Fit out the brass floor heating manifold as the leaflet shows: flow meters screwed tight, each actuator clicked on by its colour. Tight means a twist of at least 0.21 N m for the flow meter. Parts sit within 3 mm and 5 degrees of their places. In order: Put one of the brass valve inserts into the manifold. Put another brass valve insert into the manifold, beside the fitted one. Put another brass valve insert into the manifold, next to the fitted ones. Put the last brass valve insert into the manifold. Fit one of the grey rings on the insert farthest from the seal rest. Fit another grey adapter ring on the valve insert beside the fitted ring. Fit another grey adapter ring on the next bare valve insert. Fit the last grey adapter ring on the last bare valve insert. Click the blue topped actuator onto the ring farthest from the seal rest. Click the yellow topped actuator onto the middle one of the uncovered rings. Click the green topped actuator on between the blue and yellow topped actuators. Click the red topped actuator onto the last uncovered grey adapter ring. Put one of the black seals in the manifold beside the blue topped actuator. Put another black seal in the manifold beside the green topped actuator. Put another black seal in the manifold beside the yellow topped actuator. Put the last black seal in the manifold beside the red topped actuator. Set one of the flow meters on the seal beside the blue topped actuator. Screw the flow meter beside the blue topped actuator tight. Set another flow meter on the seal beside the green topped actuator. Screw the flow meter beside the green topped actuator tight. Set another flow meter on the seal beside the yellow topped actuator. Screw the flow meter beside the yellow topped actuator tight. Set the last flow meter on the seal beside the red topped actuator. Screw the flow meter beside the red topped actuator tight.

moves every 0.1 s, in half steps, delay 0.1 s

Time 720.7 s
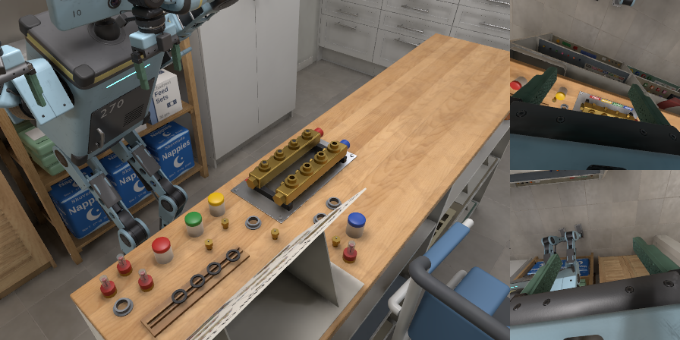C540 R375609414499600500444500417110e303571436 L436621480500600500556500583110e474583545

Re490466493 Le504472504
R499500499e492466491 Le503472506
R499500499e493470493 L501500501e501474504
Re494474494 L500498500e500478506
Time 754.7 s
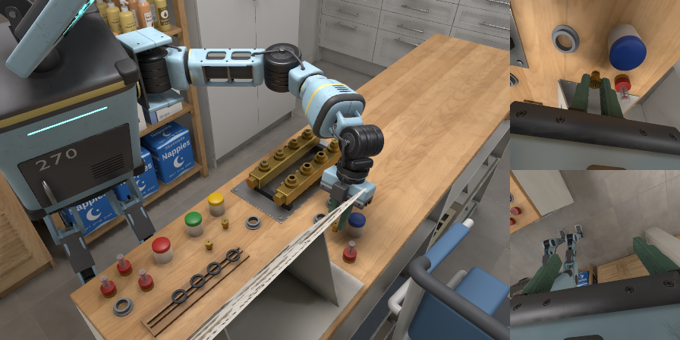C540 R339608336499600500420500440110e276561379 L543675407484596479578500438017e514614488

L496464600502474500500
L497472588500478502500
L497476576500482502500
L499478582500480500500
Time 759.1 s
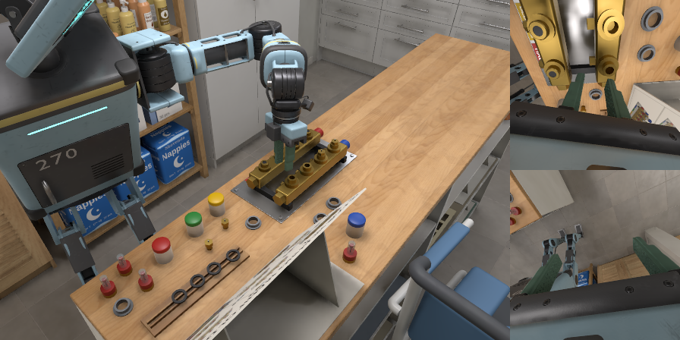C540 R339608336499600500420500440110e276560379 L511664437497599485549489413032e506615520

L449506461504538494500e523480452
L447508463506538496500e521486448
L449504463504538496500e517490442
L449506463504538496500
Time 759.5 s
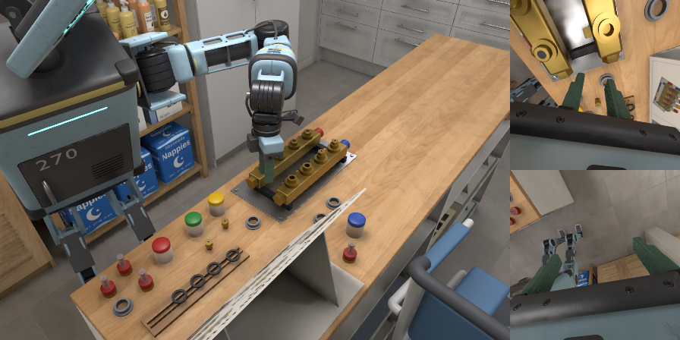C540 R339608336499600500420500440110e276561379 L498666428498600490518491402032e510612509

L449510463504538496500
L449512461506538496500
L449510461506536496500
L449512463504538496500e507490428
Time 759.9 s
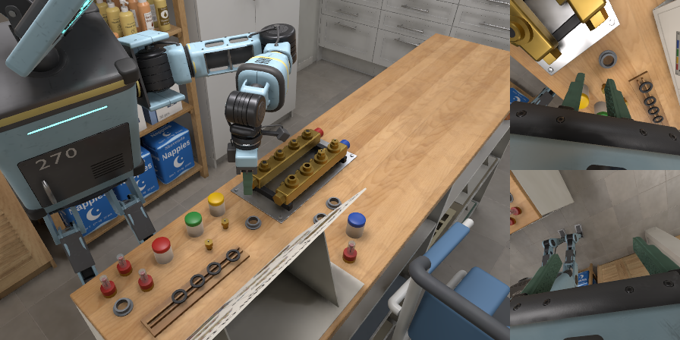C540 R339608336499600500420500440110e276560379 L489668421499600495492495400032e513610494

L451514465504538498500e503486430
L453518465504536498500
L464526473504534500500
L478532486504530500500
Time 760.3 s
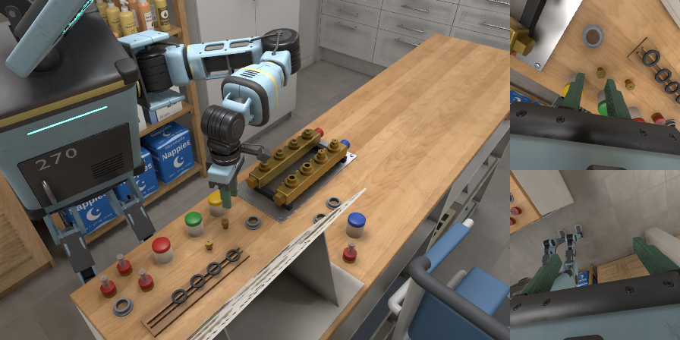C540 R339608336499600500420500440110e276561379 L478671413500600498465498406032e514609480

L492522494502518500500
L496510498
hold
hold
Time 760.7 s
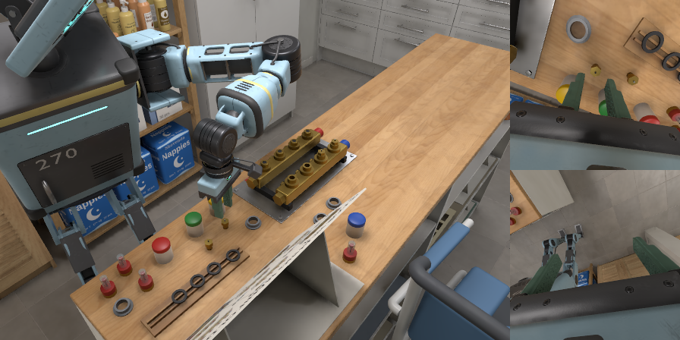C540 R339608336499600500420500440110e276561379 L476675412500600500455500411032e514610478

L500500498
hold
L500504500
L502520500
L502536500
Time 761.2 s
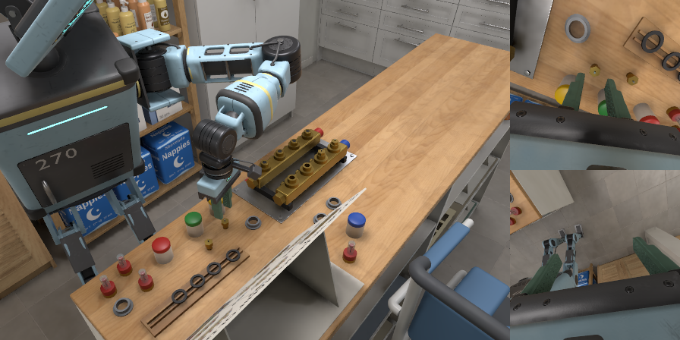C540 R339608336499600500420500440110e276561379 L476678411500600500455500411032e514611477

L500538500
L500532500
L500526500
L500520500
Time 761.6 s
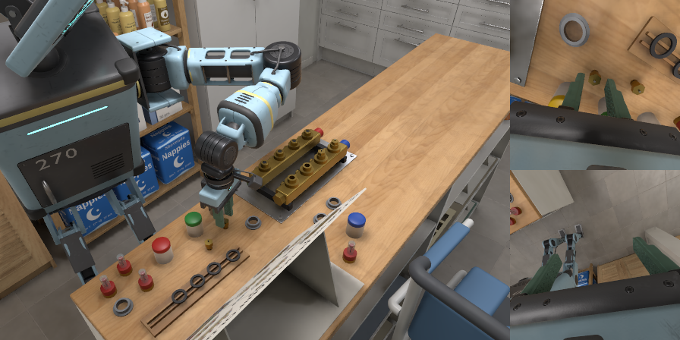C540 R339608336499600500420500440110e276561379 L476684411499600500455500411032e514614477

L502512500
L502506500
L500502500
hold
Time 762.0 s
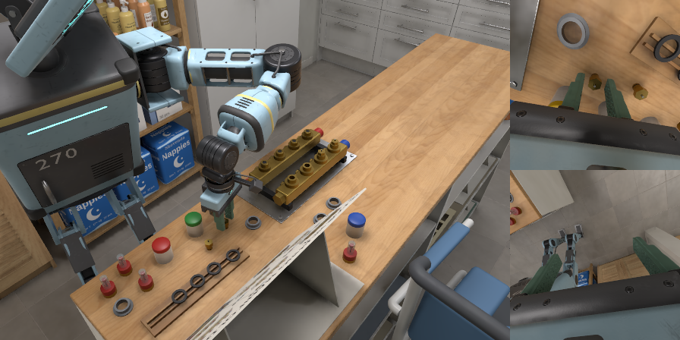C540 R339608336499600500420500440110e276561379 L476686411500600500455500411032e514615476

L500500500500500500468
L500500500
hold
hold
hold
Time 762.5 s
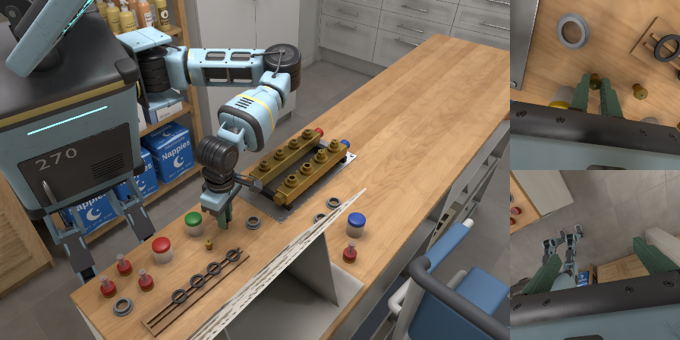C540 R339608336499600500420500440110e276561379 L476686411500600500455500411017e514615476

hold
L516480510500502500500
L536458523500506500500
L555448537500510500500
L567450545500510500500e497480578
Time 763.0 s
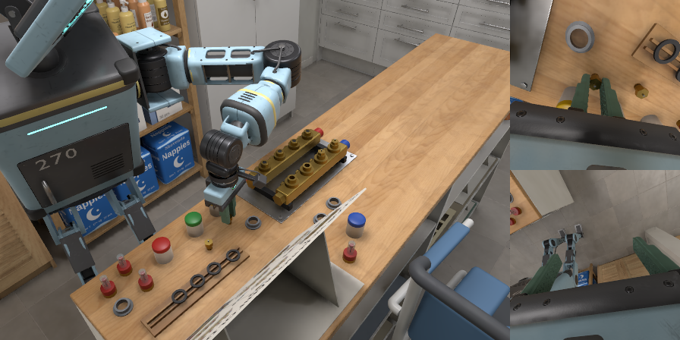C540 R339608336499600500420500440110e276561379 L481680415500600500452499412017e514613485

L575454549500510500500e493486582
L575456549502510500500e489492574
L569460545502510500500
L561468541500510498500
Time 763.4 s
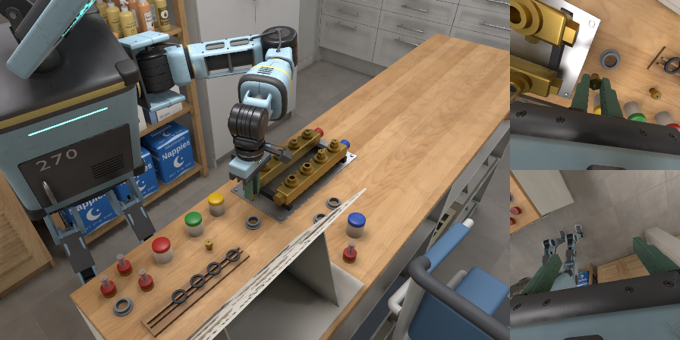C540 R339608336500600500420500440110e275560380 L497670425499600500446499416017e512610502

L559474541500508500500
L563468541500508500500
L571468545500510500500
L579470551502510498500
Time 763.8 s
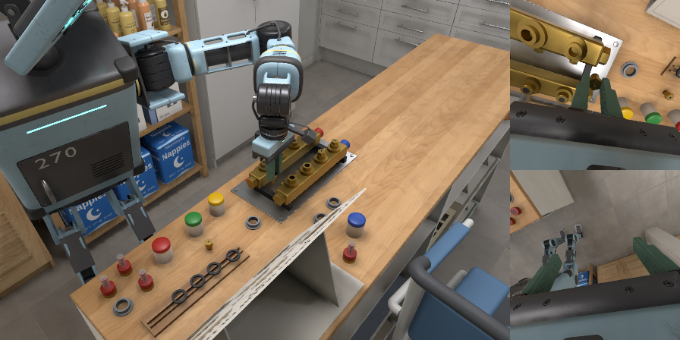C540 R339608336499600500420500440110e276560379 L513663436499600500439499421017e509612512

L579476551502510498500
L573488549500510500500
L553508535500508500500
L532522520500506498500
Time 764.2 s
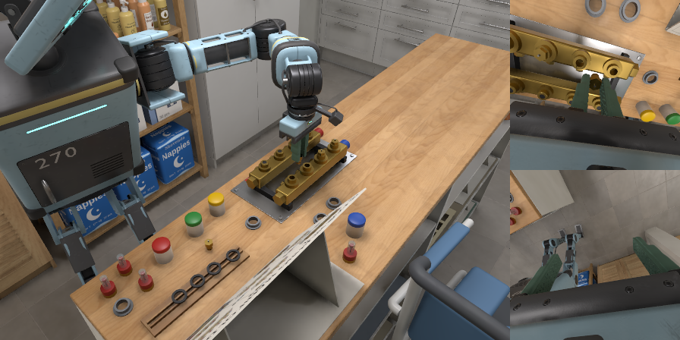C540 R339608336499600500420500440110e276560379 L527660445499600500434499425017e507613519

L514520508
L506508502
hold
L500500500
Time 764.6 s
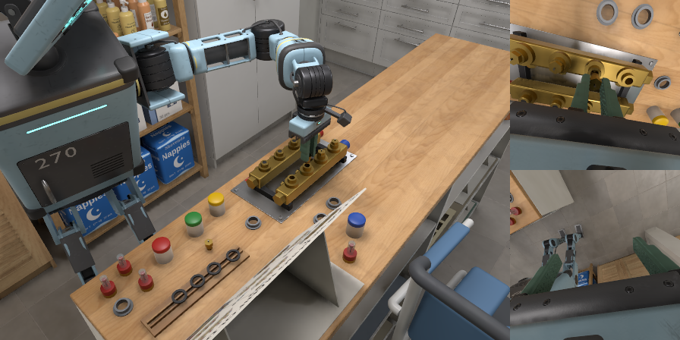C540 R339608336499600500420500440110e276560379 L530663447500600500433500426017e506614519

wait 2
L500502500
L500506502
L500512502
L500516500
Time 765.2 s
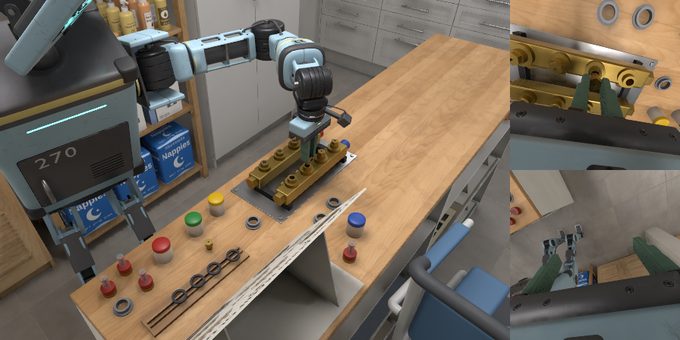C540 R339608336499600500420500440110e276560379 L530665447500600500433500426017e506614520

L500518500
L500518500
L500520500
L500518500
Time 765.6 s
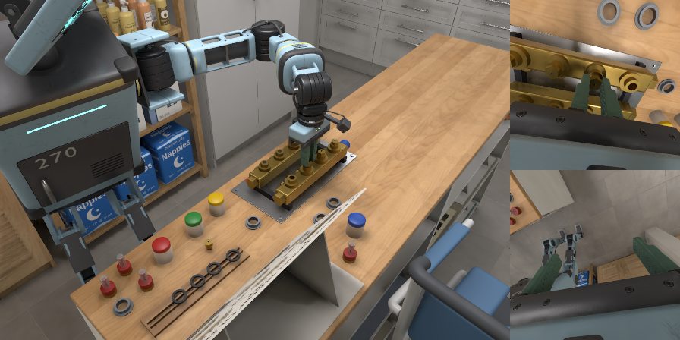C540 R339608336499600500420500440110e276560379 L530669447500600500433500426017e506615520

L500512500
hold
hold
L500502500500500500511
hold
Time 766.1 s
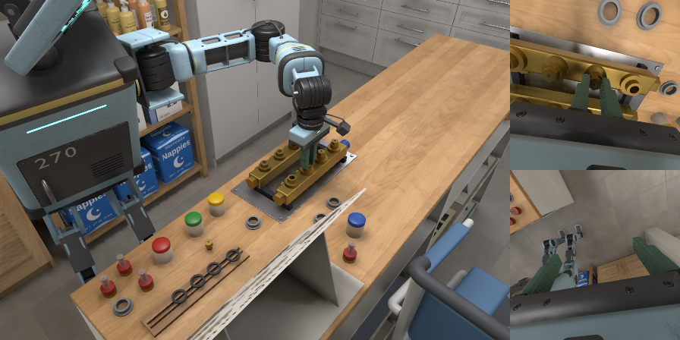C540 R339608336499600500420500440110e276560379 L530670447500600500433500426018e506615520

hold
hold
hold
hold
L498474500500504500500
